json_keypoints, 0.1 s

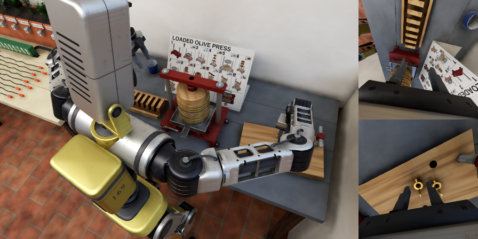R 529 -386 65, 0 0 -100, 8 -100 0, 42. L 452 283 271, 6 -34 -94, 99 17 0, 56. Base. Camera -130 -393 999, 44 39 -81, 56 -82 -9
{"right": {"points": [529.2, -385.4, 185.4, 526.1, -355.0, 65.3, 531.0, -416.6, 65.4]}, "left": {"points": [444.9, 323.5, 383.5, 489.6, 289.2, 271.0, 414.7, 276.6, 270.7]}, "base": [0.0, 0.0, 0.000]}

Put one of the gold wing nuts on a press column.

{"right": {"points": [527.8, -385.1, 165.5, 525.3, -354.4, 45.4, 530.1, -416.0, 45.5]}, "left": {"points": [444.7, 323.6, 383.6, 489.4, 289.3, 271.1, 414.5, 276.7, 270.8]}, "base": [0.0, 0.1, 0.000]}
